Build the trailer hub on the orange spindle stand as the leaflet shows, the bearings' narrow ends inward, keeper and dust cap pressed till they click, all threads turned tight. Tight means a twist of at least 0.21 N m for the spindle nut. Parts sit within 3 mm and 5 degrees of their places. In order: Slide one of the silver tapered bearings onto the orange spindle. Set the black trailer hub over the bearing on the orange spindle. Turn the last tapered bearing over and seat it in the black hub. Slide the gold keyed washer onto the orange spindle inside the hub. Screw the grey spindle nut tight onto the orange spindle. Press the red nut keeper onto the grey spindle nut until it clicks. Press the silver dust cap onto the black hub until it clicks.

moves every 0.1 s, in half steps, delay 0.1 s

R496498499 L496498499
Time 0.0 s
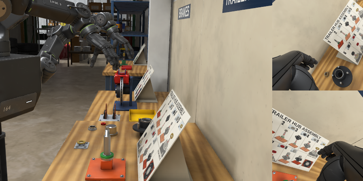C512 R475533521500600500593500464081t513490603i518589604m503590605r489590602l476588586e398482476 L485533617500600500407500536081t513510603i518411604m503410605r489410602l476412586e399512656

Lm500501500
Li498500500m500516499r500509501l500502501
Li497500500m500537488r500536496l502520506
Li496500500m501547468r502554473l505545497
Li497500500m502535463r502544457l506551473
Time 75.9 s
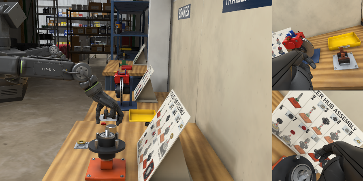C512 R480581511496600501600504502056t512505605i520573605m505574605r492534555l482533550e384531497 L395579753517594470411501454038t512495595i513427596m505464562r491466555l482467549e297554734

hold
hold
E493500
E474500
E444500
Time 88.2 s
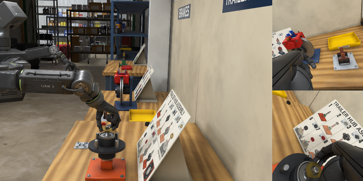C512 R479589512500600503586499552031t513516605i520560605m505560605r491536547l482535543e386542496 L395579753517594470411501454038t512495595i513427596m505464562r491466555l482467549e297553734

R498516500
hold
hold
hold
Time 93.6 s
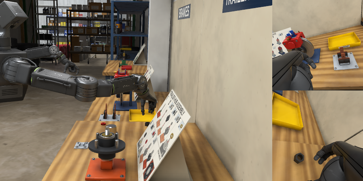C512 R521608636499600500566501575044t512511605i520568606m505568605r491534555l482533550e452562567 L395580753517594470411501454038t512495595i513427596m505464562r491466555l482467549e296553734

R521522564
R512512537500498498500
hold
hold
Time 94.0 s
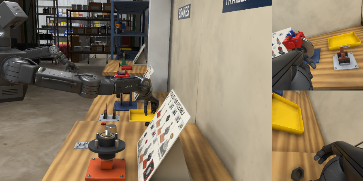C512 R523611644499600500564501576044t512511605i520568606m505568605r491534555l482533550e451563579 L395580753517594470411501454038t512495595i513427596m505464562r491466555l482467549e296553734

R500500498500500498500
hold
hold
R498498496
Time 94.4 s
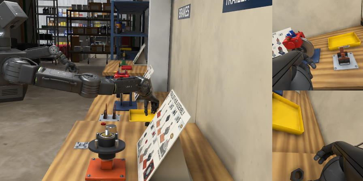C512 R524611644500600500564500577044t512511605i520568606m505568605r491534555l482533550e451563580 L395580753517594470411501454038t512495595i513427596m505464562r491466555l482467549e296553734

hold
R496502496
R494512499
R492530501
R486550503
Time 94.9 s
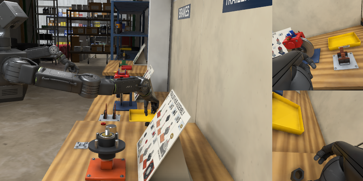C512 R523612644500600500564500576044t512511605i520568606m505568605r491534555l482533550e451564579 L395579753517594470411501454038t512495595i513427596m505464562r491466555l482467549e296553734

R486560505
R488562503
R492552501
R494542499
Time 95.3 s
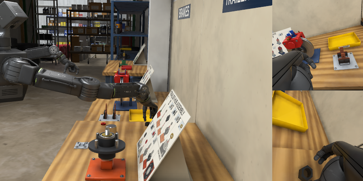C512 R522621645500600500564500576044t512511605i520568606m505568605r491534555l482533550e450568581 L395580753517594470411501454038t512495595i513427596m505464562r491466555l482467549e296553734

R496528498
hold
hold
hold
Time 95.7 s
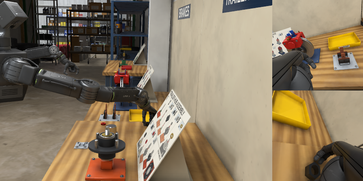C512 R521626645500600500564500576044t512511605i520568606m505568605r491534555l482533550e449570582 L395580753517594470411501454038t512495595i513427596m505464562r491466555l482467549e296553734

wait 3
R498498496
hold
hold
Rt500505500i499495500m500495500
hold
Rt500505500i500495500m500495500
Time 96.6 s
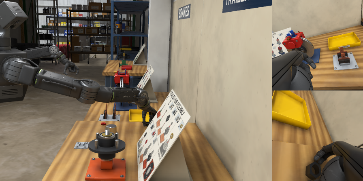C512 R521626645500600500564500576040t512513605i520565606m505565605r491534555l482533550e449570582 L395580753517594470411501454038t512495595i513427596m505464562r491466555l482467549e296553734

Rt500505500i500495500m500495500
Rt500504500i500494500m500495500
Rt500504500i500494500m500495500
Rt500505500i500494500m500495500
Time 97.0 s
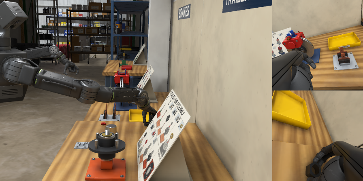C512 R521626645500600500564500576028t513518605i520559606m505559605r491534555l482533550e449570582 L395580753517594470411501454038t512495595i513427596m505464562r491466555l482467549e296553734

Rt500500499i500499500m500495500
Rt500505499i500497499m500498499
Rt501514497i499493498m500495498r500500498l500500498
Rt502523494i499490497m499492496l501500498
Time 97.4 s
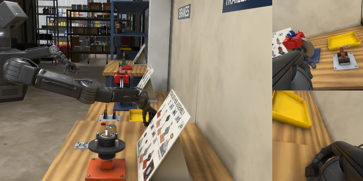C512 R521626645500600500564500576026t512518604i520556605m505557605r491534555l482533550e449570582 L395580753517594470411501454038t512495595i513427596m505464562r491466555l482467549e296553734

Rt502524493i498489497m499490496r500500497
Ri498487497m499489496l501501498
Ri498487496m500489496r500500498
Rr500500498l500500498
Rr500500498l500500498
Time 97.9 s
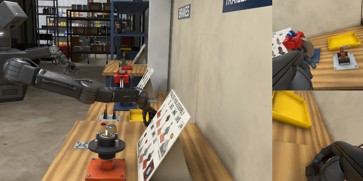C512 R521626645500600500564500576023t512520605i519556606m505556605r492534551l482534546e449570582 L395580753517594470411501454038t512495595i513427596m505464562r491466555l482467549e296553734

hold
Rt503524492r500500498l500500498
hold
R498492496
R498480496r500501498l500501499
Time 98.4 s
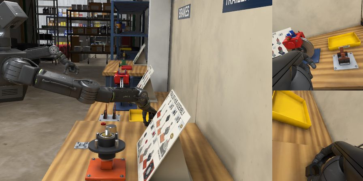C512 R521626645500600500564500576023t512520605i519556606m505556605r492534549l482533544e449570582 L395580753517594470411501454038t512495595i513427596m505464562r491466555l482467549e296553734

R494464484
R486450461
R477442430
R468444401502502500500
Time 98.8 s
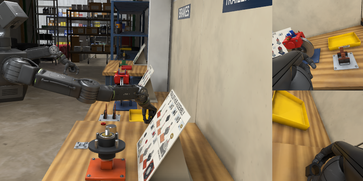C512 R520620641500600500564500576023t512520605i519556606m505556605r492535547l482534543e450568573 L395580753517594469411501454038t512495595i513427596m505464562r491466555l482467549e296553734

R460448381e491474356
R456450370
R454452366i499488496r500501500l500501500
R454452366500502504500
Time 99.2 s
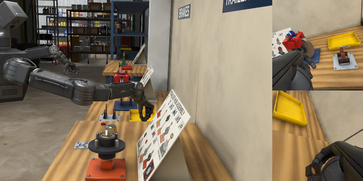C512 R514612622501600500565499576023t512520605i520556606m505556605r492535547l482535543e448564549 L395579753517594470411501454038t512495595i513427596m505464562r491466555l482467549e296553734

R456452366
R456452368
R456452366
R456450366498502502500
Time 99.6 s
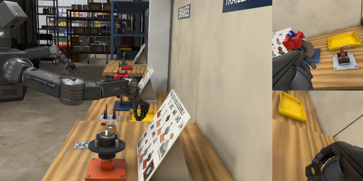C512 R508604601501600501566499575023t512520605i520556605m505556605r492535547l482535543e440558530 L395579753517594470411501454038t512495595i513427596m505464562r491466555l482467549e296553734

R456452366
R456452366
R456452368
R456450368500502502500
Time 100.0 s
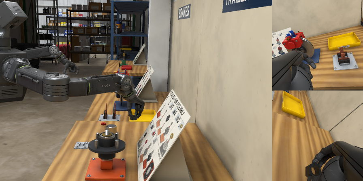C512 R501597580500600500567500575023t512520605i520556605m505556605r492535547l482535543e428551515 L395579753517594470411501454038t512495595i513427596m505464562r491466555l482467549e296553734

R456450368
R456450366
R454452366
R456452366500502500500e417468456
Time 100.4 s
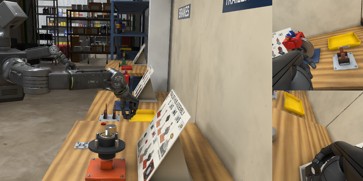C512 R494590559500600500567500574023t512520605i520556605m505556605r492535547l482535543e415543506 L395579753517594470411501454038t512495595i513427596m505464562r491466555l482467549e296553734

R456454366e422474464
R456456366500502500500
R454464364500502502500
R454468362
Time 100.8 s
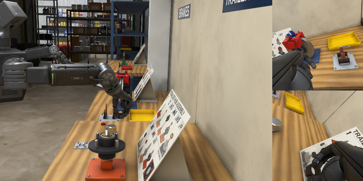C512 R488583538500600500568500573023t512520605i520556605m505556605r492535547l482535543e402539500 L395579753517594470411501454038t512495595i513427596m505464562r491466555l482467549e296553734

R456476366
R459482374
R465488393500502500500
R474492418
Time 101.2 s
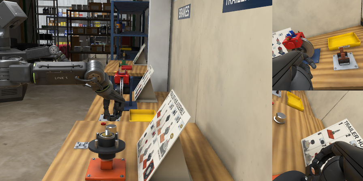C512 R481580518500600500569500573023t512520605i520556605m505556605r492535547l482535543e394538498 L395579753517594470411501454038t512495595i513427596m505464562r491466555l482467549e296553734

R481496448
R489498471
R495498486498500500500
hold
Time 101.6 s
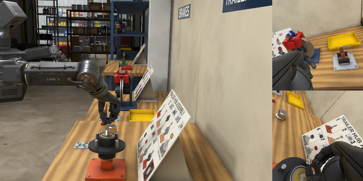C512 R479580512500600500569500572023t512520605i520556605m505556605r492535547l482535543e392538497 L395579753517594470411501454038t512495595i513427596m505464562r491466555l482467549e297553734

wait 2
R496498500
hold
R496502500
R496510502
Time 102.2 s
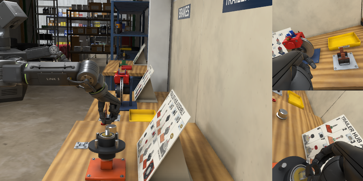C512 R479580512500600500569501572023t512520605i520556605m505556605r492535547l482535543e392538497 L395579753517594470411501454038t512495595i513427596m505464562r491466555l482467549e297553734

R494520503
R496530500
R496534500
R496534498
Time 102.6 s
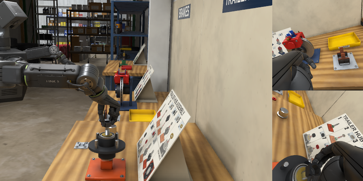C512 R479584512500600500569500572023t512520605i520556605m505556605r492535547l482535543e392539497 L395579753517594470411501454038t512495595i513427596m505464562r491466555l482467549e297553734

R496530500
R498524500
R498518500
hold
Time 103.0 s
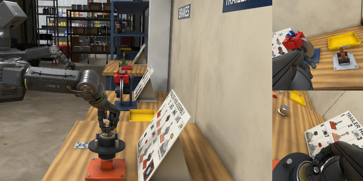C512 R479589512500600500569500572023t512520605i520556605m505556605r492535547l482535543e392539497 L395579753517594470411501454038t512495595i513427596m505464562r491466555l482467549e297553734

R498504498500522500500
R496502498500562500500
R496502498500598500500
R496500496500618498500
